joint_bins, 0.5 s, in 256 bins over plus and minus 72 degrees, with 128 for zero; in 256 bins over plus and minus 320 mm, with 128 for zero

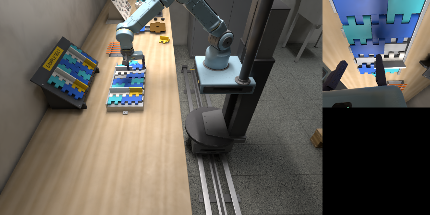R joints -26 39 -8 90 -10 61 78, 584 202 108, 0 0 -100, 98 19 0, 72. Torso joints 485. Base. Camera 407 1194 738, 1 -73 -68, -100 0 -1

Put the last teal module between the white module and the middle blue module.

160 126 145 132 115 126 49 255 128 128 128 128
